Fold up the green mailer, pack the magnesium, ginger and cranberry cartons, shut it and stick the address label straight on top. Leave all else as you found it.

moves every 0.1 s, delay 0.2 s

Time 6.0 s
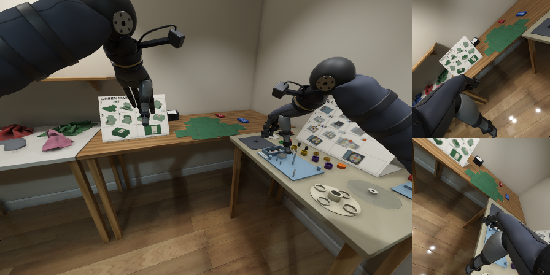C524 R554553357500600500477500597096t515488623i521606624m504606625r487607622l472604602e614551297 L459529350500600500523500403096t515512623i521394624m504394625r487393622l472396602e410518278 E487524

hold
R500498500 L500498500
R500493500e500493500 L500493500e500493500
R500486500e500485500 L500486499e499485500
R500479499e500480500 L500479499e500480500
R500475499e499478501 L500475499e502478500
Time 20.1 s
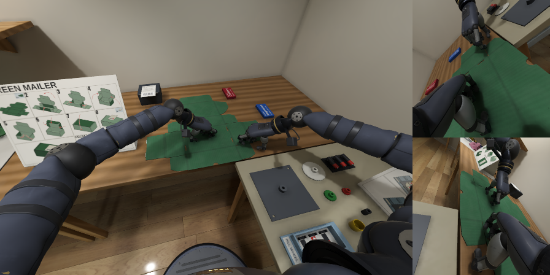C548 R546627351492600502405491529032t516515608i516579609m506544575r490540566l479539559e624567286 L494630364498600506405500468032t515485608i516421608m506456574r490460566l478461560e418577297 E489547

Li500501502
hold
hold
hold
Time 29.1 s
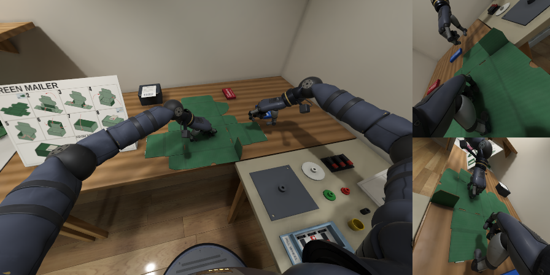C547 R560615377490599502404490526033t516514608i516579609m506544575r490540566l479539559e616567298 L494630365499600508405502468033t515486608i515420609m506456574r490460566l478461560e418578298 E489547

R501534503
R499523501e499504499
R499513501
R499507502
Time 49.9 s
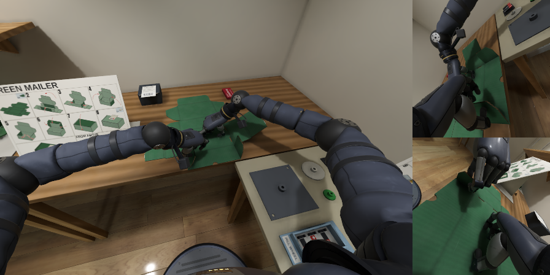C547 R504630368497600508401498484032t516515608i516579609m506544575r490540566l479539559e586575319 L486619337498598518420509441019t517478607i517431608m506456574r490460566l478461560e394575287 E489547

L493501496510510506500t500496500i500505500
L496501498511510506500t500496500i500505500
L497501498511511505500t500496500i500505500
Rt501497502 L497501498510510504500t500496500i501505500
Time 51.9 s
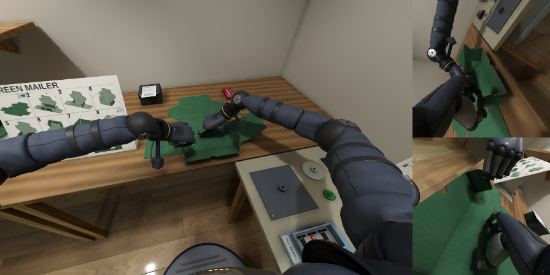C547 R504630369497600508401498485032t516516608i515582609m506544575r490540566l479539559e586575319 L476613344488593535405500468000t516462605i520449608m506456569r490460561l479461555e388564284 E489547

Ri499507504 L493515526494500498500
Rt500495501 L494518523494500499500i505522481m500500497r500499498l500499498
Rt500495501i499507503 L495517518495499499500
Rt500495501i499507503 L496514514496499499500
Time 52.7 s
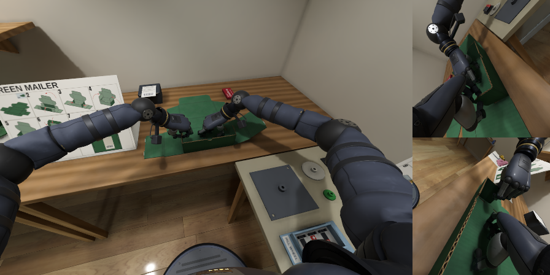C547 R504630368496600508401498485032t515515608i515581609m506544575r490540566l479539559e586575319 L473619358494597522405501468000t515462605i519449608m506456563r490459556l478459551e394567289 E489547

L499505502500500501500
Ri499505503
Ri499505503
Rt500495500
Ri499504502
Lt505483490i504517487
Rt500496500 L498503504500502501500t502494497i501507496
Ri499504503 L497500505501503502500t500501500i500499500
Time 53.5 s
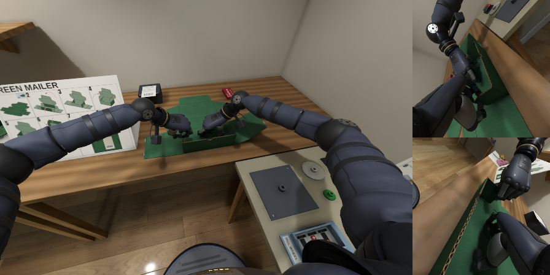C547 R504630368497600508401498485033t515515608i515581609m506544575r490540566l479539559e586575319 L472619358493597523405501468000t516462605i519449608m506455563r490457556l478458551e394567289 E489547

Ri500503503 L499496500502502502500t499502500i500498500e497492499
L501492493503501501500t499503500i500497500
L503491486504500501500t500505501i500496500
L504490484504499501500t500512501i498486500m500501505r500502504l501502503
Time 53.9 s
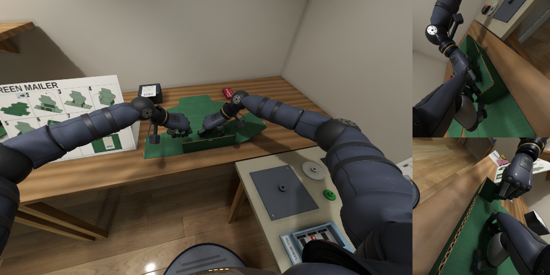C547 R504630368497600508401498485033t515514608i515580609m506544575r490540566l479539559e586575319 L472618358493597525404500471000t516464606i519448608m506455563r490457556l478458551e394566288 E489547

L502480488502498501500t499517501i497479499m500501506l500501503
Ri500503503 L498473495499495499500t498517505i497479501m500500506r500502507l501502505
L490482506496487495500t500510502m500500506r500500504l500501503
Rt500495499i500502502 L481497518494481493500m500500505r500500504l500500502
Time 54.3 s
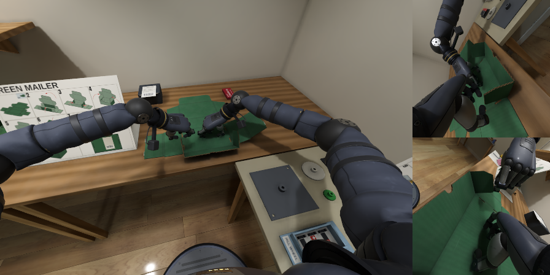C547 R504630368497600508401498485033t515514608i515580609m506544575r490540566l479539559e586575319 L473611352491595530405501470016t516476607i517434608m506456567r490459559l478460553e390562286 E489547

L475506526494478492500r500500502l500500502
Rt500495500 L474507530494478492500t500500499m500500502r500500502e497503497
L476510535495484494500r500500502e503504502
Rt501495500 L479512539497490496500l501500501e509507507
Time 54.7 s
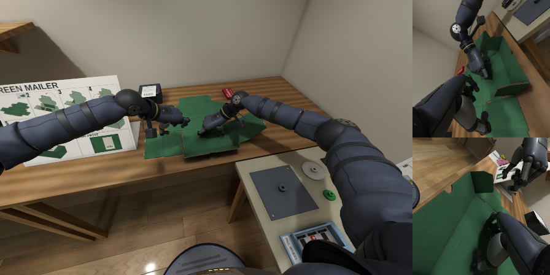C547 R504630368497600508401498485033t515514608i515580609m506544575r490540566l479539559e586575319 L466607357493597522416506446032t516486609i516421609m506456573r490459564l478460557e387561284 E489547

L484518538r500501501l501500501e514509511
L487522535
L490524533l500500501
Rt502495500 L491526532
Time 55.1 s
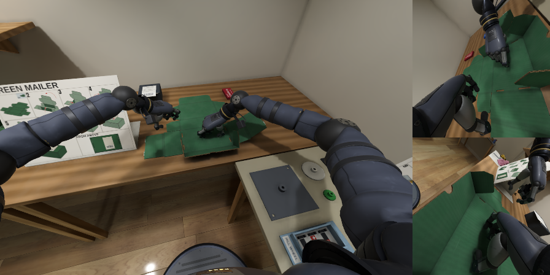C547 R504630368497600508401499485034t515513608i515580609m506544575r490540566l479539559e586575319 L456612371497599516427509432032t515485608i516421609m506456574r490459566l479461559e391564287 E489547

Rt502494500i500502503 L492527532
L493527530
L496523519
L499518508
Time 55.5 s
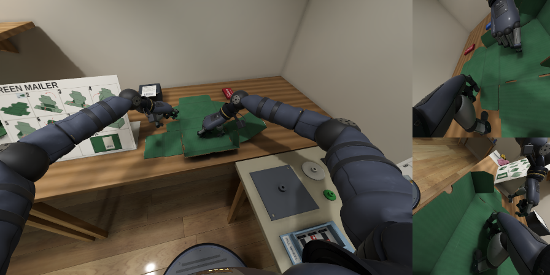C547 R504630368498600508401499485034t515513608i515580609m506544575r490540566l479539559e586575319 L452621383497599516427509433032t515485608i516421609m506456574r490460566l479461559e401570292 E489547

Rt503494500 L501512503
Rt503493500 L502507502
L505504503
Ri500503502 L507503503500499500500
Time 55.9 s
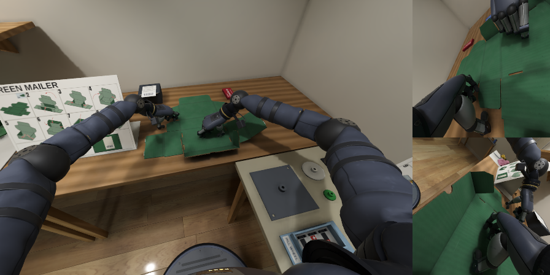C547 R503630368498600508401499485034t515512608i516579609m506544575r490540566l479539559e586575319 L451629389497599516427509433032t515485608i516421609m506456574r490460566l479461560e406574294 E489547

L508502503
L507502503
L505502503t501500500
Lt502499500
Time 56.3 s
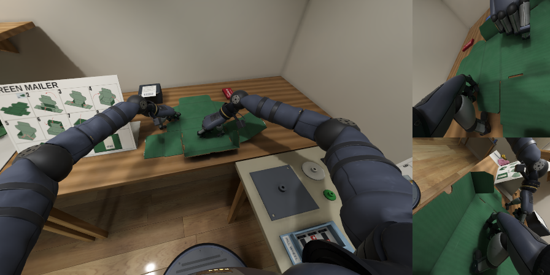C547 R503630368498600508401499485034t515512608i516579609m506544575r490540566l479539559e586575319 L453630390497599516427509432032t515486608i516421609m506456574r490460566l479461560e407575295 E489547

Rt504493500
Ri500504502
Lt503498500
L504501503
L504498503
L505494502t503497499
L506490502
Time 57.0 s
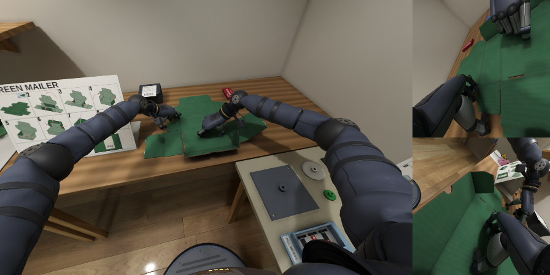C547 R504630368498600508401500485034t515512609i516579609m506544575r490540566l479539559e586574319 L453630390497599516427509432033t515487609i516421609m506456574r490460566l479461560e408574295 E489547

Rt504493500 L507487503e500489503
Ri499505502 L509485504
L511486504t504496498
Rt504493500 L513487503t503496498
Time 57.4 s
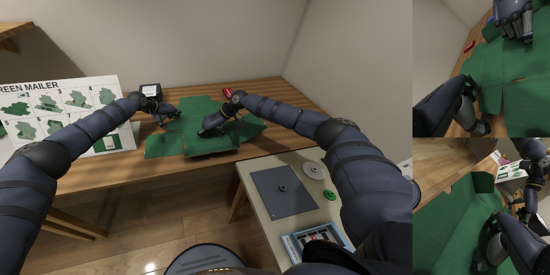C547 R504630368498600508401500484034t515512609i516578609m506544575r490540566l479539559e586574319 L454626390497599516427509432033t515487609i516421609m506456574r490460566l479461560e408572295 E489547

Ri499505501 L514489504
Ri499506501 L514491504
Rt505493500 L511493504
L506496503
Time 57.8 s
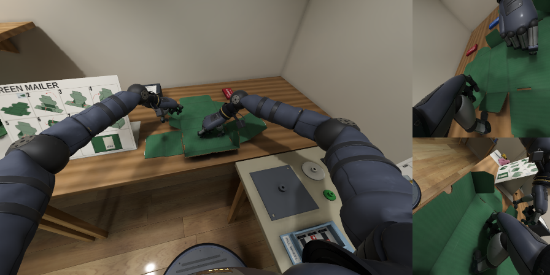C547 R504630368499600508401500485034t515512609i516579609m506544575r490540566l479539559e586574319 L458619391497599516427509432031t516485607i516421609m506456574r490460566l479461560e409569297 E489547

Rt505493500 L491500500t502499500
Rt504493500 L477506497
Rt504492500i500503502 L476521497t500501501
L484535499t498502501
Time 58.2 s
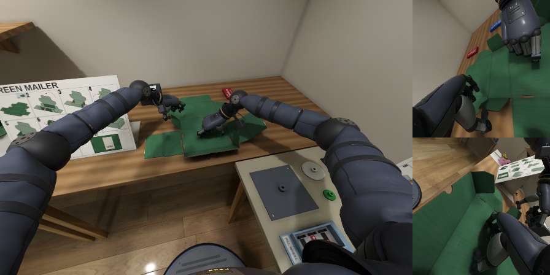C547 R504630368499600509401500484035t515512609i515580609m506544575r490540566l479539559e586574319 L460617391497599516427509432030t517484607i516421609m506456574r490460566l479461560e408567297 E489547

L495534501
L503524503e506508502
Ri500503502 L513512505t499501500
Rt503493500 L519503507
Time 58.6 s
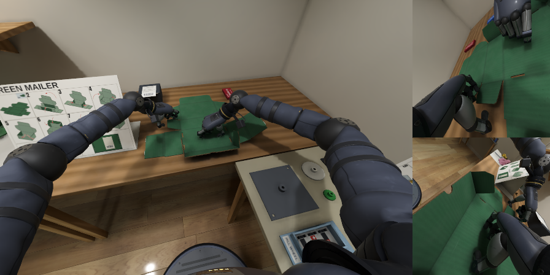C547 R504630368499600508401500484035t515512609i516580609m506544575r490540566l479539559e586574319 L451628389497599516427509432031t517485608i516421609m506456574r490460566l479461560e406574294 E489547

L517496509
R505518499 L513490511
L514481509502500497500t503498500
L516474507504500495500
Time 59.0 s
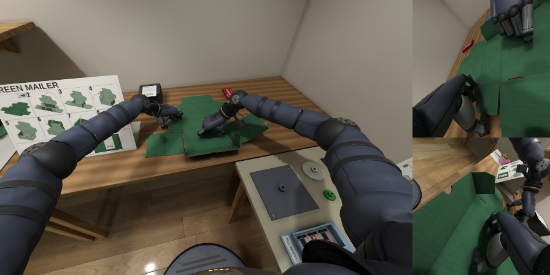C547 R504630368499600509401500485038t516509609i516579609m506544575r490540566l479539559e586574319 L456629391497599516427509432034t513487608i516421609m506456574r490460566l479461560e410574297 E489547

L522475506505500494500t504497499
L529481508505500494500t504497499
L534490509504500495500
L533497510503500496500e517498507
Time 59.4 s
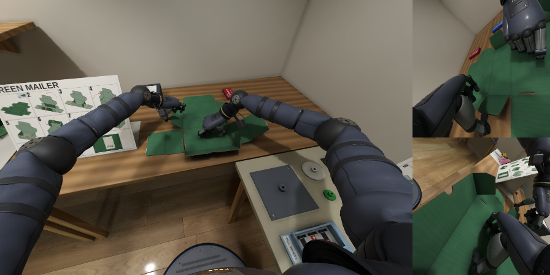C547 R504630368499600509401501485039t516507609i516579609m506544575r490540566l479539559e586574319 L461620394501598521428515433034t514487609i516421609m506456574r490460566l479461560e411571298 E489547

Ri499504501 L530505509502500498500t501499500
L528513508
L524520507498500502500t500499500
L518524507496500505500t499500500
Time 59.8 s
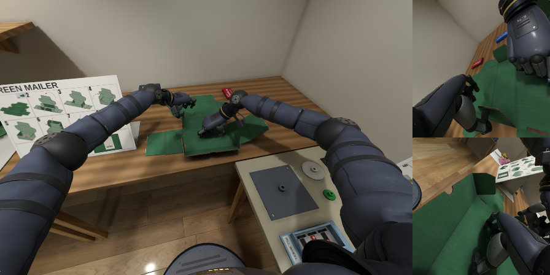C547 R504630368499600509401501485039t516508609i516579609m506544575r490540566l479539559e586574319 L476616397508596526429524434032t517485608i516421609m506456574r490460566l479461560e418570300 E489547

L511525506495500506500
L505524504495500506500
L502516503496500504500t499501501
Lt499501501
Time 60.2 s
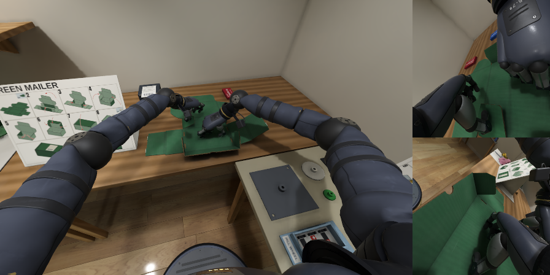C547 R504630368499600509401501485039t516508609i515580609m506544575r490540566l479539559e586574319 L483624399502598522428517433031t517484608i516421609m506456574r490460566l479461560e431572303 E489547

Lt499501501
Lt499501501
L499502502t500497499i501504498
L498494502499503501500t500496498
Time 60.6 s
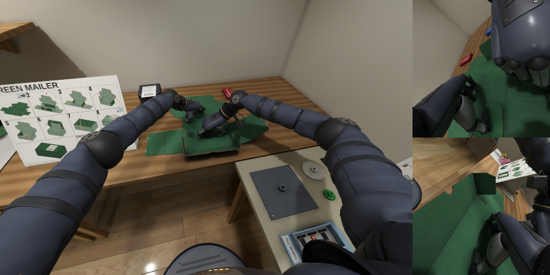C547 R504630368499600509401501485039t516508609i515580609m506544575r490540566l479539559e586574319 L484628399499598518427512433031t516485608i516421609m506456574r490460566l479461560e436573304 E489547

L496485502498506502500t501496499i501504499
Ri499503502 L490481500499508502500t501495500i500505500
L482484498500510502500t501496500i500505500
L475490497501512501500i500505500
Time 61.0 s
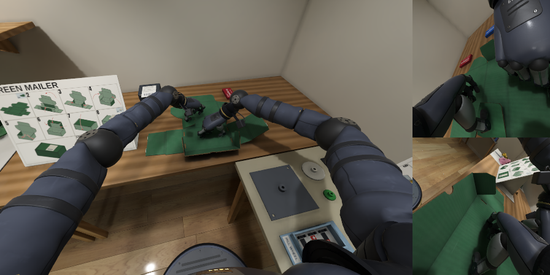C547 R504630368499600509401501485039t516508609i516580609m506544575r490540566l479539559e586574319 L483625399499598518425511435027t516482606i517424608m506456574r490460566l479461560e436571304 E489547

L476495496501512501500t500498500i501505500
L480499497501512501500i501505500
L487501498501512501500t500497500i500505500
L492502500501511501500t500497500i500505500
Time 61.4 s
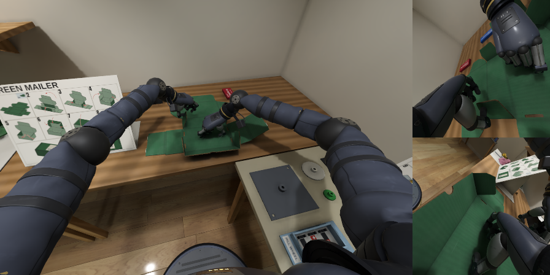C547 R504630368499600509401501485039t516508609i516579609m506544575r490540566l479539559e586574319 L474618396499598519414509449019t517477607i517431608m506456574r490460566l479461560e428569303 E489547

L495502501501511501500t501496500i501505500
L497501501501512501500t501496500i501505500
L498501501501511500500t501496500i501505500
L498502502500507500500t500496500i500505500
